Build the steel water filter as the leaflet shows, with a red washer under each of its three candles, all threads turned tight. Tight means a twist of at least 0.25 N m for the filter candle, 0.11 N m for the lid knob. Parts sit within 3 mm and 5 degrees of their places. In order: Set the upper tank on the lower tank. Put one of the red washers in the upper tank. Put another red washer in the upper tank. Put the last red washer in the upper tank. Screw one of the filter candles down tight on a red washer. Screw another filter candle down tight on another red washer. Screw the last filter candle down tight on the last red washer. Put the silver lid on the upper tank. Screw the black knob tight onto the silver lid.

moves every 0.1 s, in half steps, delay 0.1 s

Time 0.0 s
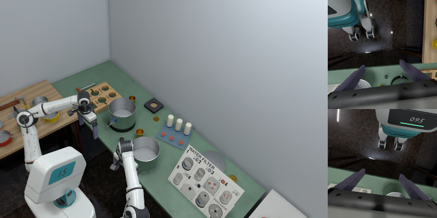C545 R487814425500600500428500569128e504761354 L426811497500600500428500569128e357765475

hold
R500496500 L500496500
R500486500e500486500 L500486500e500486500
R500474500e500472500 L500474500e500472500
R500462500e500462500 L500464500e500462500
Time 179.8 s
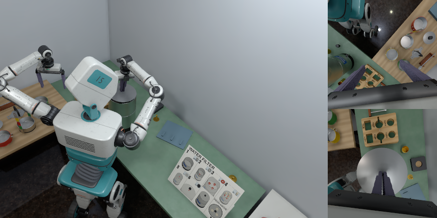C545 R465811590488599506588508546005e521755529 L358797570500600500400500496128e309750517

R504506501502500497500
R503506502502500494500
R500506500503500492500
R500506500503502492500
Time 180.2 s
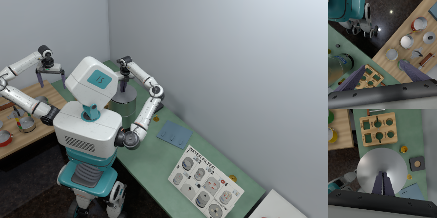C545 R466812590491599507588505546005e521755530 L358797570500600500400500496128e309750517

R498506499
R498504499502500497500
R498504499
R498502499
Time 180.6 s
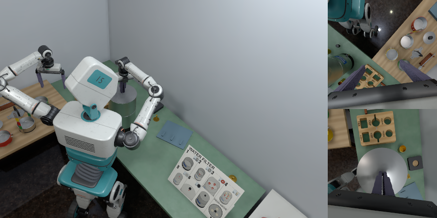C545 R466814590495599509589500546005e521754530 L358797570500600500400500496128e309750517

hold
R500502500
hold
hold
R500504500500500500527
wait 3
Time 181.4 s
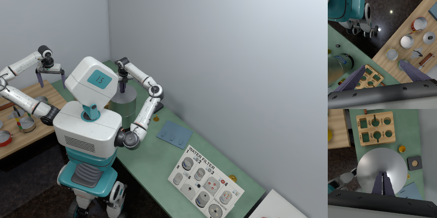C545 R466814590496599510589500546012e521754530 L358797570500600500400500496128e309750518

R498504499
hold
R497494498
R500476497
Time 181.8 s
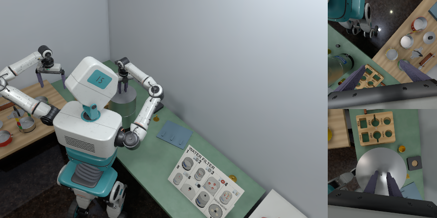C545 R466814590495599510589500546032e521754529 L358797570500600500400500496128e309750518

R502456491500496500500e495476491
R504446482498488499500e496472486
R504440465500468497500
R506438444499444494500
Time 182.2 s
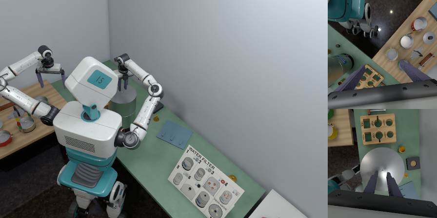C545 R466804587495600509585499552032e520750528 L358797570500600500400500496128e309750517

R507446427499426492510
R507464419497418490500
R506488418496416492520
R506512418495416493500
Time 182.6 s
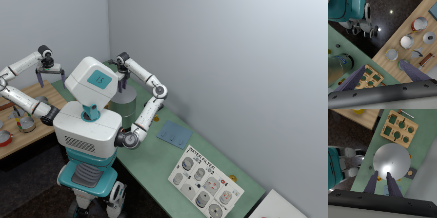C545 R467794571497600506544495590032e525746522 L358797570500600500400500496128e309750517

R506538421495420493523
R506564428497426495500e539532493
R505584438495436496500e538540497
R505600448494446498500e533552503
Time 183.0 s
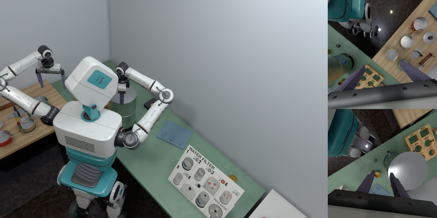C545 R469804554499600504487496599055e534751520 L358797570500600500400500496128e309750517

R502610458496458499500e525558507
R500614467497468500500e519558508
R501614476498474499500
R502616481498480499500
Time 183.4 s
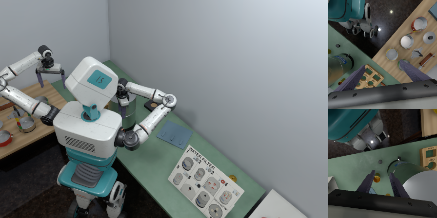C545 R469828546499600501458499591055e540763521 L358797570500600500400500496128e309751517

R501616486498486499500
R500616490500490500500
R499614494500494500500e500556510
R501612496499496502500e497556508
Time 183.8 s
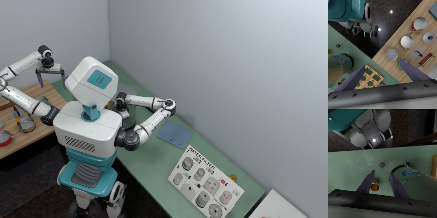C545 R469854543500600500448500586055e542777523 L358797570500600500400500496128e309750517

R501602498e497554508
R500588500
R500568500
R500548500
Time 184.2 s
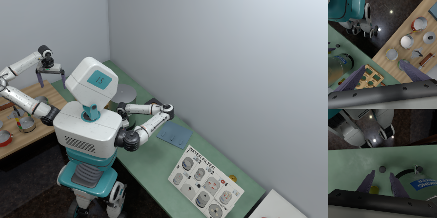C545 R469875543500600499447500585055e541789525 L358797570500600500400500496128e309751517

R500528500
R500512500
R500502500
hold
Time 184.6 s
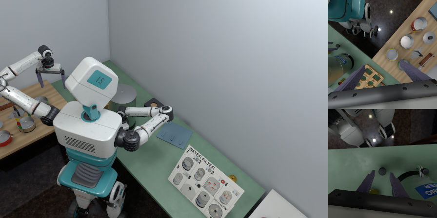C545 R469881543500600500447500585055e540793525 L358797570500600500400500496128e309751517

hold
R500506500501492498500
R500512500501484498500
R500514500500476500500
R500514500500474500500
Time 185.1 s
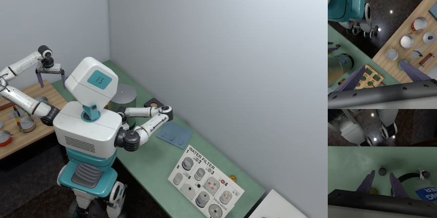C545 R469882543500600500441500580055e539793525 L358797570500600500400500496128e309751517

R500514500500476500500
R500514500500480500500
R500522500500488500500
R500532500500494500500
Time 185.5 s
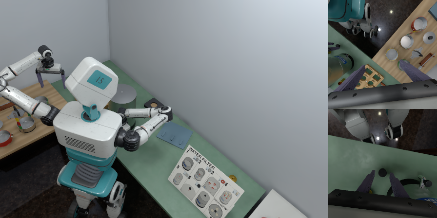C545 R469886543500600500428500569055e539794526 L358797570500600500400500496128e309751517

R500530500
R500522500
R500514500
hold
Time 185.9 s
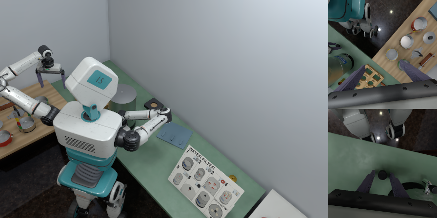C545 R469891543500600500427500568055e538798526 L358797570500600500400500496128e309751517

R500500500
R500498500500500500471
hold
hold
hold
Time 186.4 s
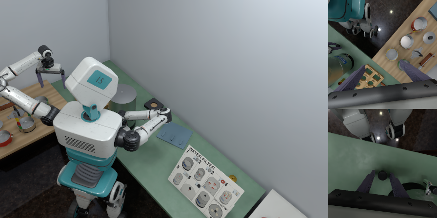C545 R469892543500600500427500568054e538798526 L358797570500600500400500496128e309751517

hold
hold
R500500500500500500492
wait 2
R500482500
R500458500
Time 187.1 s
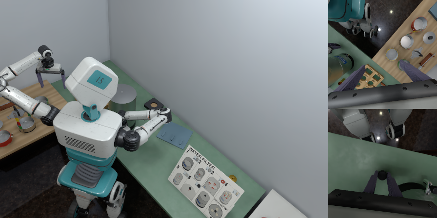C545 R469891543500600500427500568032e538798526 L358797570500600500400500496128e309751517

R500426500
R499402502500498500500e510442497
R500388500500490500500e508430496 Le499500502
R499382502498482499500e508428493
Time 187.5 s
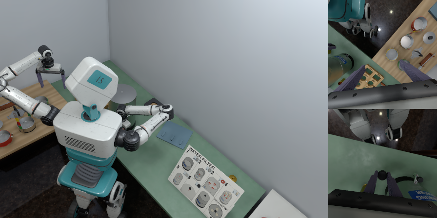C545 R469873543500600501426499567032e540789525 L358797570500600500400500496128e309750517

R499378504498470499500e505430491
R498378509498462499500
R500378513500458500500
R499378517500458500500
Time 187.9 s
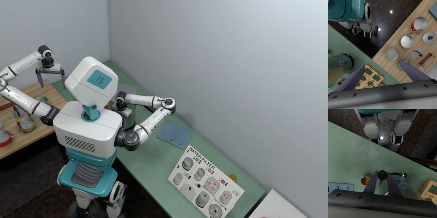C545 R469847544500600501412500548032e541774523 L358797570500600500400500496128e309751518

R498380522498458499500
R496382528498456499500
R496384538498456499500e475454503
R497386546500458500500e467454507
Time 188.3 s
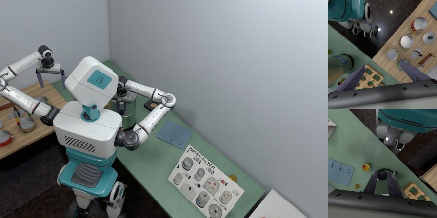C545 R469820549500600500401500517032e539764522 L358797570500600500400500496128e309751518

R495394558500458500500e458446505
R493404571500458500500e448436502
R492426585500460500500e439448510
R493450593503462500500e435476525
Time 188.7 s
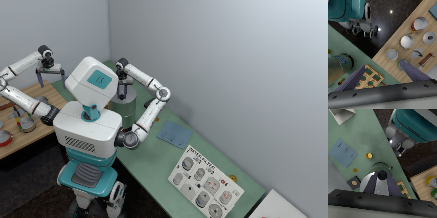C545 R468798563500600499401499485032e530752523 L358797570500600500400500496128e309751518

R495484600503466500500e433500536
R493512599503472500500
R496538583503482500500
R496552563503490500500
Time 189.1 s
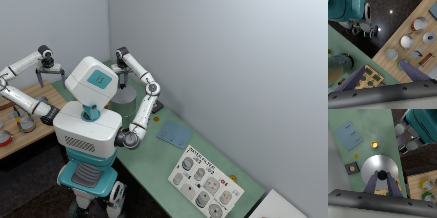C545 R466795583499600499407499462032e515750529 L358797570500600500400500496128e309750518

R499550537503494500500
R500540513
R502522501
R502508501
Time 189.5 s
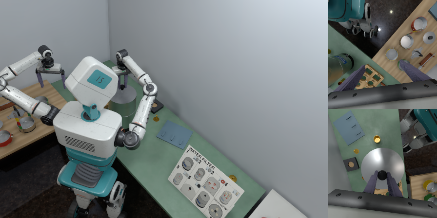C545 R466805589500600500409500459032e512755533 L358797570500600500400500496128e309751518

hold
hold
hold
R498504499
R496506499500500497500
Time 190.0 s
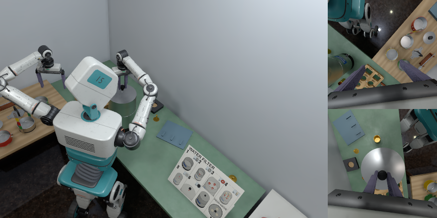C545 R466805590499600500409499459032e512756533 L358797570500600500400500496128e309751518

R496508499
R498510499
R500510500
R500510500
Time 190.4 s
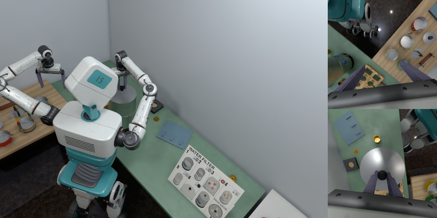C545 R465807589501600500409501459032e512756534 L358797570500600500400500496128e309751518

R500510500
R500510500
R500510500
R500510500
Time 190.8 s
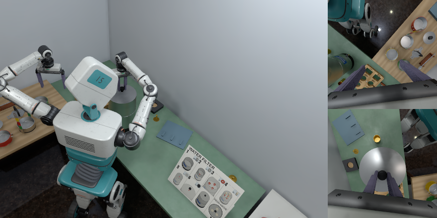C545 R465809590501600500409501459032e513758534 L358797570500600500400500496128e309751518

R500506500
hold
R500500500
hold
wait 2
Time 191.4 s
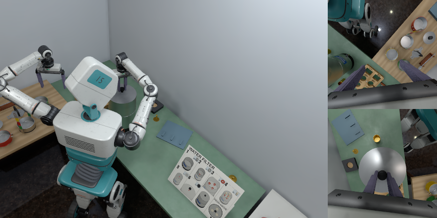C545 R465810589500600500409500459032e513758534 L358797570500600500400500496128e309751518

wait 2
R500502500500506500500
R500504500500518500500
R500504500500552500500
R500504500500586500500
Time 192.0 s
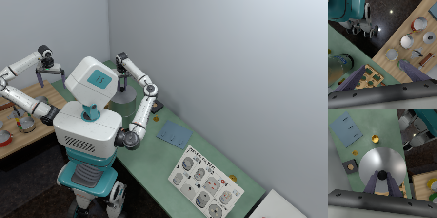C545 R465810589500600500405500469032e513758534 L358797570500600500400500496128e309751518

R500504500500602500500
R500504500500606500500
R500504500500606500500
R500504500500606500500e502486491
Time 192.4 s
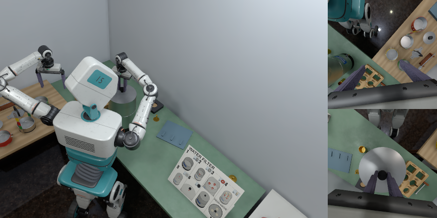C545 R465810589500600500410500543032e513756533 L358797570500600500400500496128e309751518

R500504500501606498500
R500504500501606498500
R500504500500604500500
R500504500500604500500
